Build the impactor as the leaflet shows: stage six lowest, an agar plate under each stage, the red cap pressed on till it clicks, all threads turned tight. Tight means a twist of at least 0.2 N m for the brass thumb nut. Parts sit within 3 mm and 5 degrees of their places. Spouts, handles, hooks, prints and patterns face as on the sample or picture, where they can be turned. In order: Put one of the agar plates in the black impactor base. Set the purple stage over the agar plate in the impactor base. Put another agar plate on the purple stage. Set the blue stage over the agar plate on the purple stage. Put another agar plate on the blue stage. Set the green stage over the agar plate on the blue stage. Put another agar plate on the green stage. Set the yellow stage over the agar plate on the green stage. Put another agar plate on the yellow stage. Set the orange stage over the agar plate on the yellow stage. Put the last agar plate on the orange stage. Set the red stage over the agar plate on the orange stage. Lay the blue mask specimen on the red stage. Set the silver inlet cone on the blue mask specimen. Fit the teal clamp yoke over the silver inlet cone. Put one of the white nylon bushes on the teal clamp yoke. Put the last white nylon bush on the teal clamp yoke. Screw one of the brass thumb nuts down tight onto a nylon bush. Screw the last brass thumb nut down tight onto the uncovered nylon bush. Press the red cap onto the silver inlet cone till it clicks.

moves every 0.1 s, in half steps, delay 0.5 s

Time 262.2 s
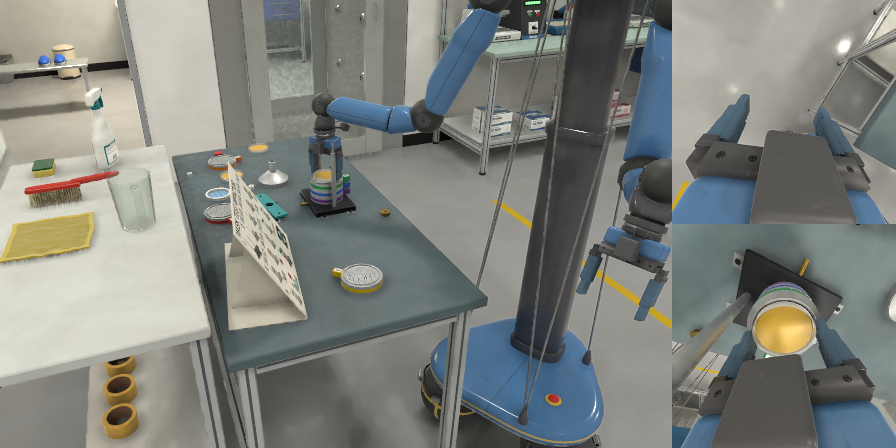C529 R485681662500600499419500559085e559623634 L613652444467590472436500577093e663628528

hold
hold
hold
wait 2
R502478500
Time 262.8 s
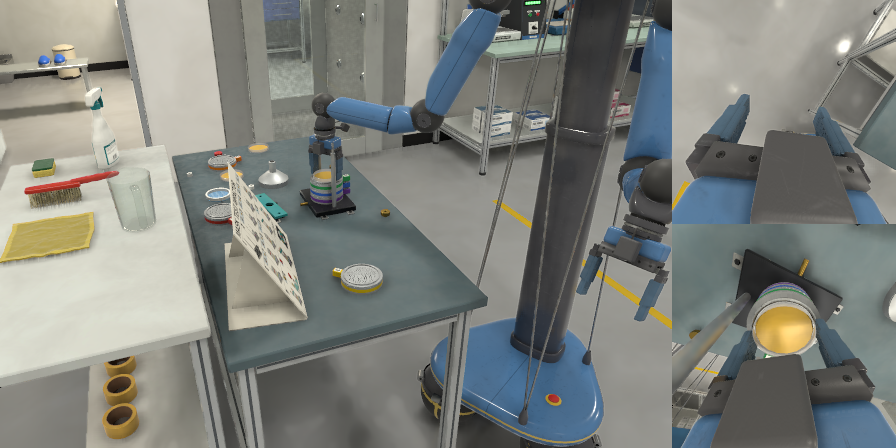C529 R485681662500600500419500559090e560624634 L613652444467590472436500577093e663628528

R508460504
R533464512
R559476519500498500500
R575482516500494500500
R580486506500488500497
R577488478500478498500
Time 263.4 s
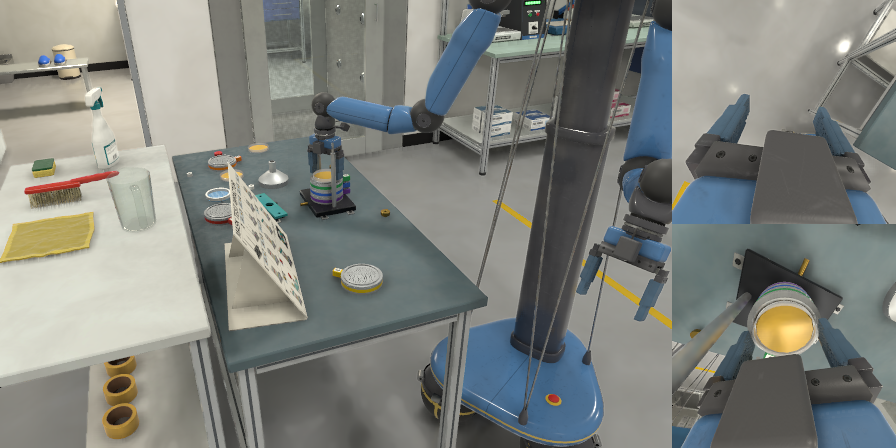C529 R485679662500600500419500559093e560624634 L613652444467590472436500577093e663628528

R569488448500468498500
R558490427500464498500
R548494415500464500500
R536496410500464500497
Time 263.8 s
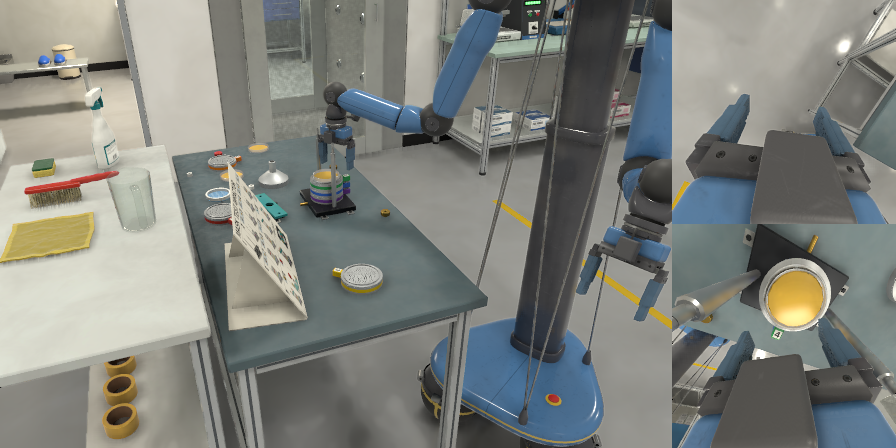C529 R498672665499600500418500557093e572628631 L613652444467590472436500577093e663628528

R527498408498464498500
R521502407498464498497
R513504405498464500500
R505506404498466500497
